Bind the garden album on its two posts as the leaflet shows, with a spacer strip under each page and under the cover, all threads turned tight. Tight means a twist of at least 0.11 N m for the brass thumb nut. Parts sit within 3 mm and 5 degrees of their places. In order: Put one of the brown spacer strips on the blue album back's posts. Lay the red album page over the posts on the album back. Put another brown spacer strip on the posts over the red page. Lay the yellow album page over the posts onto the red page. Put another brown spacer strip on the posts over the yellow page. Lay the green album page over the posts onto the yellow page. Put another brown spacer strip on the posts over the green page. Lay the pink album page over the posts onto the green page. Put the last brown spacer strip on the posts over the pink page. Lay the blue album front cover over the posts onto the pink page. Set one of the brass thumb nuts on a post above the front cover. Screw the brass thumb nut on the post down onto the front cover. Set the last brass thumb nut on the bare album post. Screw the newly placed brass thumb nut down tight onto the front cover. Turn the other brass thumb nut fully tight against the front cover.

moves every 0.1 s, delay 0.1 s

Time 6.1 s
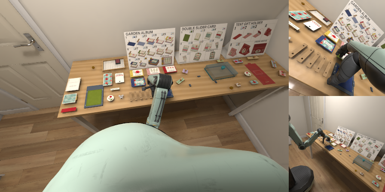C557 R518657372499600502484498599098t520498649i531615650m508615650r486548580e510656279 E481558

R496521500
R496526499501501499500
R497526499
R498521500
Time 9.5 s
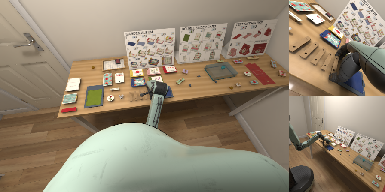C557 R516671372500600502485498599074t519510649i531606650m508600649r486550569e506658270 E481558

Rm500501500
Rt500499500i500501500m500502500
Rt500499500i500501500
Rt500496500i500503500m500504500
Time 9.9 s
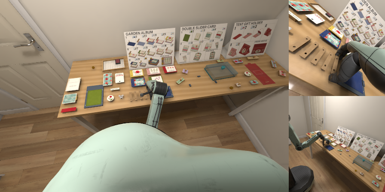C557 R516671372500600502485498599076t519509649i531608650m508600649r486549571e506658270 E481558

Rt500494500i500505500m500508500r500500503
Rm500508500r500499505
Ri500501500r500499506
Rm500502501r500499505
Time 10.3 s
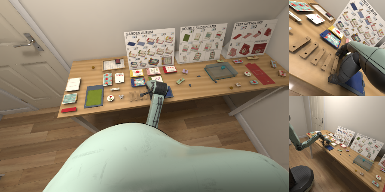C557 R516671372500600502485498599087t519504649i531613650m508608649r486549574e506658270 E481558

Ri500498500r500500504
Ri500498500
hold
hold
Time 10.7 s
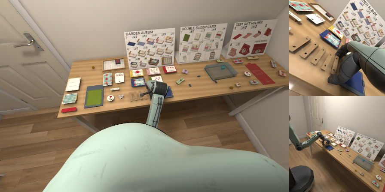C557 R516671372500600502485498599089t519503649i531611650m508610650r486548579e506658270 E481558

R498500501500495500500
R496500501500491500500
R497500501500494500500
hold
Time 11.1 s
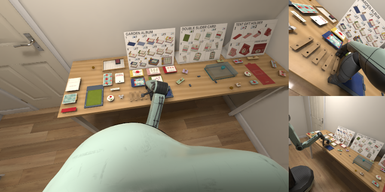C557 R515671372500600502477498597089t519503649i531611650m508610650r486548579e507658271 E481558

hold
Rt500501500i500498500m500499500
Rt500505500i500495500m500495500
Rt500508500i500491500m500492500
Rt500510500i500495500m500495500
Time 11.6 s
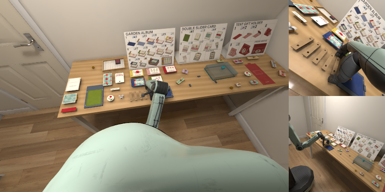C557 R515671372500600502476498597083t519505649i531607650m508607650r486548579e507658272 E481558

Rt500499500i500495500m500500499
Rt500502500i499499500m500498499
Rt500505500i499497500m500496499r500500498
Rt501508500m500495500r500500496
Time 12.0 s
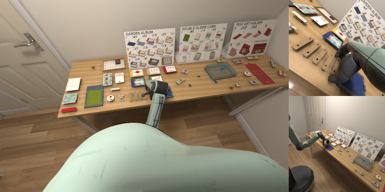C557 R515671372500600502476498597078t519507649i531602650m508605649r486548579e507658272 E481558

Rt500508500i500497500m500494500
Rt500508500i500497500r500500496
Rm500493500r500500497
Rt500508500r500500497
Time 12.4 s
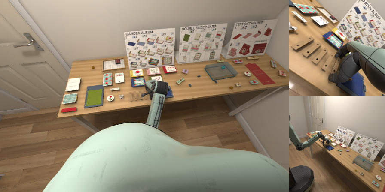C557 R515671372500600502476498597074t520509649i531599650m508605650r486549574e507658272 E481558

Rr500501497
hold
Rt499508500r500501497
Rt499506500m500494499
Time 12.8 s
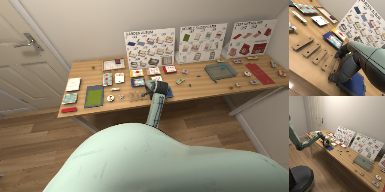C557 R515671372500600502476498597074t520509649i530599650m508605650r486549571e507658272 E481558

Rt500502500m500498500r500499500
Rt500499500i500501500m500501500r500499502
hold
Rt500499500i500502500m500501500
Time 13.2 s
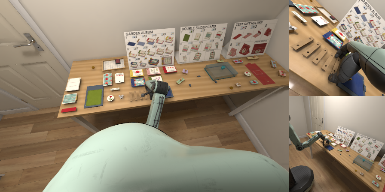C557 R515671372500600502476498597076t520508649i531599650m508606650r486549571e507658272 E481558

Rt500499500i500502500m500501500
Rt500497500i500504500m500503500
Rt500494500i500508500m500506500r500500502
Rt500495500i500508500m500505500r500500505
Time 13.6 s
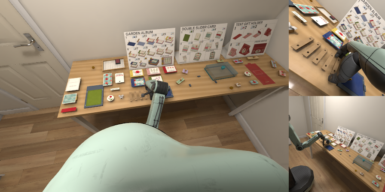C557 R515671372500600502476498597081t520506649i531603650m508609650r486549572e507658272 E481558

Ri500506500m500502500r500500506
Rm500499500r500500505
Rm500498500r500500503
Rr500500502
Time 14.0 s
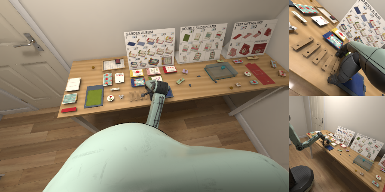C557 R515671372500600502476498597090t520502649i531610650m508611650r486549578e507658272 E481558

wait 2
R502500501500503500500
R503500502500506500500
R501500501500505500500
hold
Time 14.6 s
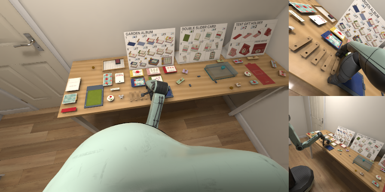C557 R516671372500600502481498598090t520502649i531610650m508611650r486549579e507658271 E481558

hold
hold
Rt500504500i500497500m500497500
Rt500507500i500493500m500493500
Rt500510500i500490500m500490500
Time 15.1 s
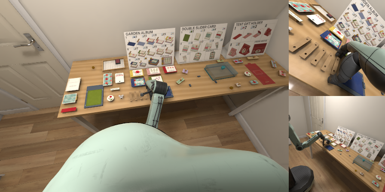C557 R516671372500600502482498598086t520503649i531608650m508609650r486549579e507658271 E481558

Rt500505500i500495500m501495500
Rt500502500i500501500m501500500
Rt500506500i500499500m500499499r500500499
Rt500509500i500497500m500497499r500500496
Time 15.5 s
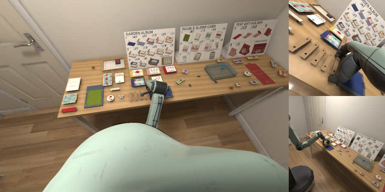C557 R516671372500600502482498598079t520507649i531605650m508605650r486549579e507658271 E481558

hold
Rt500508500i499495500m500495500r500500496
Rr500500497
Rr500500497
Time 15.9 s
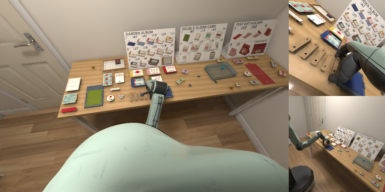C557 R516671372500600502482498598077t520508648i531604650m508605650r486549575e507658271 E481558

Rr500501497
hold
Rr500501497
hold
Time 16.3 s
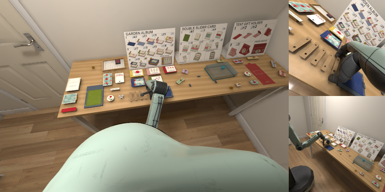C557 R516671372500600502482498598077t520508648i531604650m508605650r486550571e507658271 E481558

R500496500t501509500r500501497
R500490500
R502481500
R505470500
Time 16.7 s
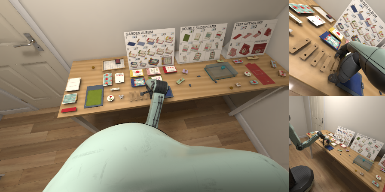C557 R516668372500600502482498598077t520508648i531604650m508605650r486551568e507658272 E481558

R514469501
R526478503
R530491503
R526504503
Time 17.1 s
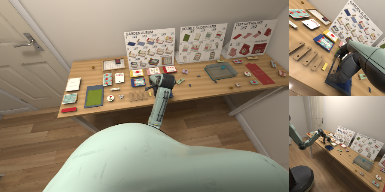C557 R524657373500600502482498598077t520508648i531604650m508605650r486551568e511655280 E481558

R517510502500499500500
R507510500
R501508499t499508500i500496500r500501499
hold
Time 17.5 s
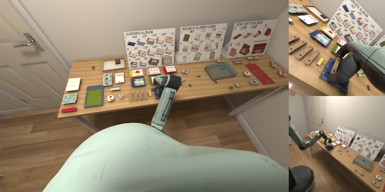C557 R530660374500600502481498598077t520508648i531604650m508605650r486551568e514655281 E481558

hold
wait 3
R499501501
R498503501
R499504501
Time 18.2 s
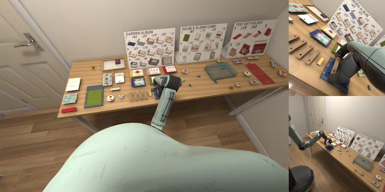C557 R530661374500600502481498598077t520508648i531603650m508605650r486552567e514655280 E481558

R500503500
R500501500
R499501501
hold
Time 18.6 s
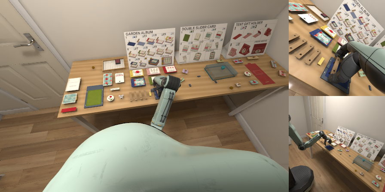C557 R530662374500600502481498598077t520508648i531603650m508605650r486552567e513655279 E481558

R499501499
R500502498
R501502499
R502500500
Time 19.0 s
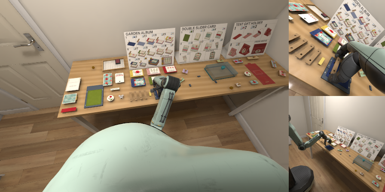C557 R529663374500600502481498598075t520509648i531601650m508605650r486552567e513656279 E481558

R502500501
R500500502t501508500i499500500m500494499
R499501502
hold
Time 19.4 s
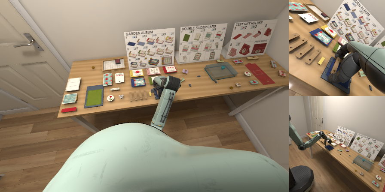C557 R530663374500600502481498598075t520509649i531600650m508605650r486552567e513655279 E481558

R500501499
hold
hold
hold
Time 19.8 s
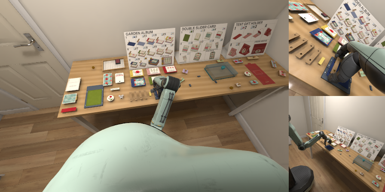C557 R529663374500600502481498598075t521509649i531601650m508605650r486552567e513656279 E481558

R500501500t499507500
R500503500
R499503500
R499502500
R500501500
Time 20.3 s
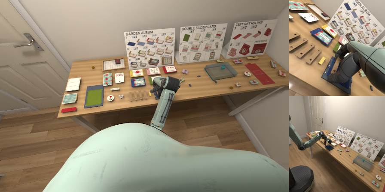C557 R529664374500600502481498598075t520509649i531601650m508605650r486552567e513656278 E481558

R502501499
R502501500
R502501502
hold
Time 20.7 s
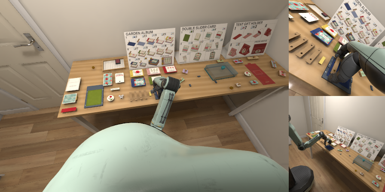C557 R530664374500600502481498598075t520509649i531601650m508605650r486552567e513656278 E481558

R500501502
R499501501
R499501500t498508500
R500501499
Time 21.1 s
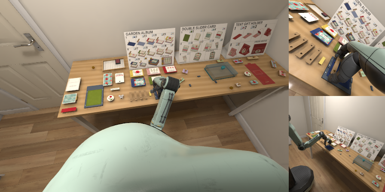C557 R529664374500600502481498598075t520508649i531601650m508604650r486552567e513656278 E481558

R502502499
R502506500
R501509500
R501509500t500508500i500498500m500493500
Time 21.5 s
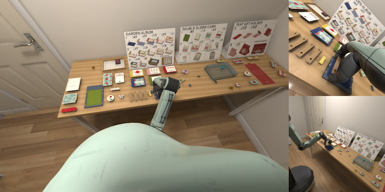C557 R530666374500600502481498598072t519511649i531601650m508603649r486552567e513656278 E481558

R500507501t501508500i500495500m500496500
Rt501507500i500494500m500497500
Rt500504500i500496500
Rt500501500i500501500m500501500
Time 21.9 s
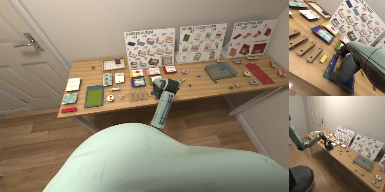C557 R529668374500600502481498598062t519516649i531598650m508597649r486552567e512657276 E481558

Rt500499500i500503500m500502500
Rt500498500i500504500m500503500
Rt500498500
Rt500498500i500503500m500502500
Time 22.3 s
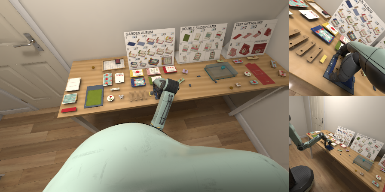C557 R529668374500600502481498598067t519513649i531601650m508599649r486552567e512657276 E481558

Rt500497500i500504500m500504500
Rt500492500i500507500m500507500r500499504
Rt501488500i500508500m500509500r500499506
Ri500505500r500499506
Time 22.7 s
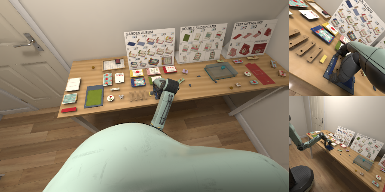C557 R529669374500600502481498598079t519508649i531607650m508605649r486551569e512657276 E481558

Rt501496500r500499506
Rr500499506
Rt500501500r500498505
hold
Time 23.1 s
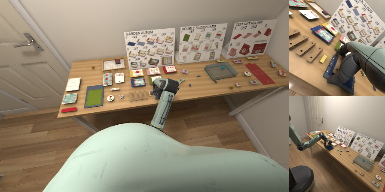C557 R529669374500600502481498598090t520501649i531610650m508610649r487549577e512657276 E481558

Rm500501501
Rr500500501
hold
R500499500
R501495500500501500500
R501490500
R501489500500501500500
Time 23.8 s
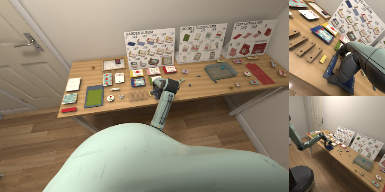C557 R530668374500600502482498598090t520502649i531610650m508611650r486548580e512656276 E481558

R501491500500501500500
hold
hold
Rt500502500i500498500m500499500
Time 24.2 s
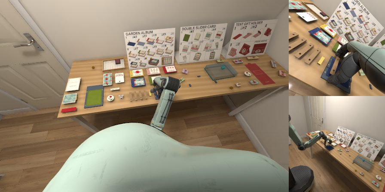C557 R530664374500600503483497599090t520502649i531610650m508611650r486548580e513656278 E481558

Rt500506500i500495500m500495500
Rt500509500i500492500m500492500
Rt500505500i500495500m500490500
Rt500505500i500495500m500495500
Rt500504500i499500500m500500499
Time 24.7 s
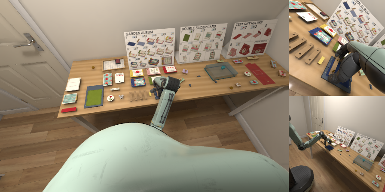C557 R530664374500600502483498599076t520509649i531604650m508603650r486548580e513656278 E481558

Rt500504500
Rt500502500i500498500m500497499r500500499
Rt500504500i500496500m500495500r500500496
hold
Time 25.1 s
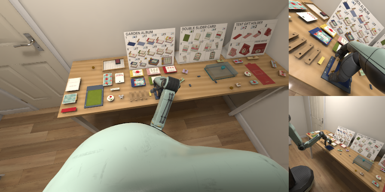C557 R530664374500600502483498599072t520513649i531604650m508603649r486548580e513656278 E481558

Rt500505500i500495500m500495500r500500496
R500500499t500504500i500495500m500494500r500500497
Rr500500497
Rr500501497
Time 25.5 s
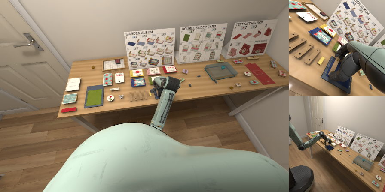C557 R530664374500600503483497599066t520515649i531601650m508601650r487548575e513656278 E481558

Rr500501497
Rt500504500i499497500
Rt500502500r500501499
Rt500501500i500499500
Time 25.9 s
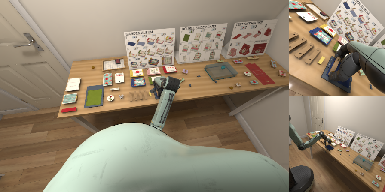C557 R530664374500600502483498599062t520516649i531598650m508597650r486549571e513656278 E481558

Rt500499500i500501500m500501500r500500501
hold
Rt500499500i500502500m500502500
Rt500499500m500502500
Rt500498500i500502500m500502500
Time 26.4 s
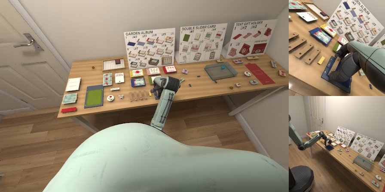C557 R530664374500600502483498599064t520515649i531599650m508598650r487550572e513656278 E481558

Rt500493500i500505500m500506500r500499501
Rt500490500i500508500m500509500r500499504
Rt500489500i500509500m500510500r500499506
Rt500493500i500505500r500500505
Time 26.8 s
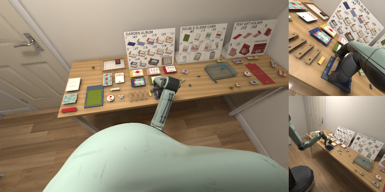C557 R530664374500600502483498599076t519509649i531605650m508604650r487549573e513656278 E481558

Rr500500504
hold
hold
R500500499501500500500
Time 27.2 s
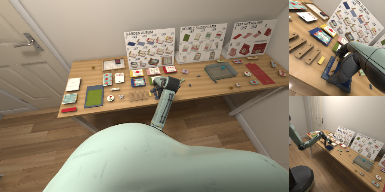C557 R530664374500600502483498599089t519502649i531610650m508610650r487548579e513656278 E481558

R500501499503500501500
R500502499505500501500
R500501499505501501500
R500501499505501501500
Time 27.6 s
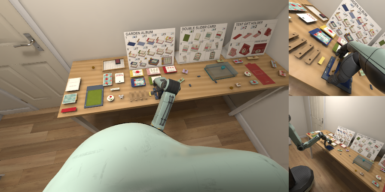C557 R530665374499600508483492598089t519502649i531610650m508610650r487548579e512657275 E481558

R500502499505500501500
R500502499505500501500
R500502499505500501500
R500502499505500500500
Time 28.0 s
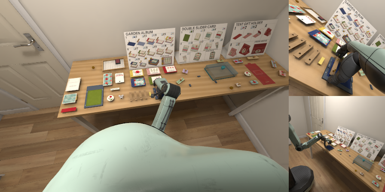C557 R530665374497599515484485598089t519502649i531610650m508610650r487548579e511658270 E481558

R500502499503500500500
hold
R500500500501500500500
hold
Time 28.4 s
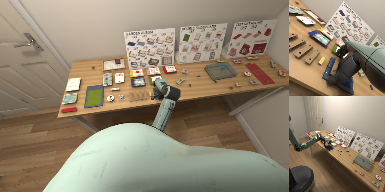C557 R530666374497598519484481597089t519502649i531610650m508610650r487548579e509659267 E481558

hold
R500499500
Rt500501500i500499500m500498500
R500499500t500505500i500495500m500495500
Rt500508500i500492500m500492500
Rt500510500i500490500m500495500
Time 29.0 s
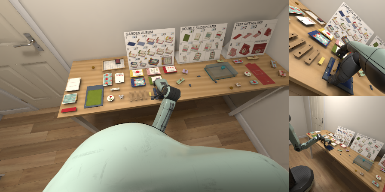C557 R530666373497598520484480597086t519503649i531608650m508608650r487548579e509659267 E481558

Rt500504500i500495500m500495500
Rt500499500i500501500m500499500
Rt500503500i500501500m500498500r500500499
Rt500504500i500499500r500500496
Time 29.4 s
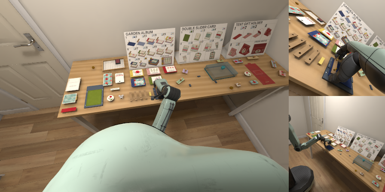C557 R530665373497598520484480597073t519509649i531600650m508602650r487548579e509659267 E481558

Rt500506500i500497500m500497500
Rt500506500i500496500m500497500r500500496
Rt500505500i500496500m500496500r500500497
Rt500506500r500500497
